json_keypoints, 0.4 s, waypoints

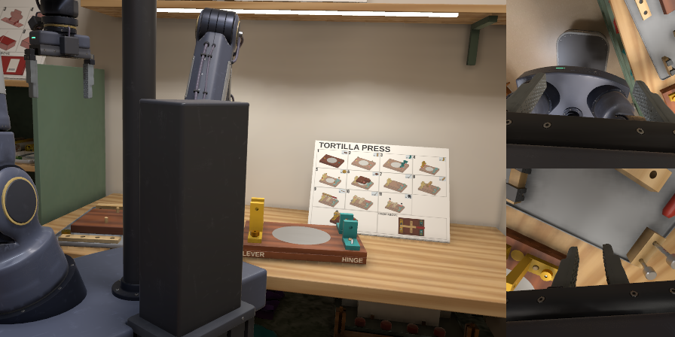R 297 -520 147, 0 1 -100, 95 -32 0, 30. L 304 -53 403, 0 0 -100, 0 -100 0, 110. Base. Camera -648 466 436, 62 -76 -17, -77 -64 4
{"right": {"points": [296.1, -521.3, 267.4, 273.1, -512.4, 147.4, 320.1, -528.5, 147.5]}, "left": {"points": [304.7, -53.4, 523.5, 304.4, -118.2, 403.3, 304.4, 11.8, 403.6]}, "base": [0.0, 0.0, 0.000]}

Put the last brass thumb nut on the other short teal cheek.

{"right": {"points": [305.9, -517.3, 271.4, 281.5, -520.1, 151.4, 330.8, -513.8, 151.5]}, "left": {"points": [304.7, -53.9, 523.4, 304.6, -118.7, 403.3, 304.6, 11.3, 403.5]}}
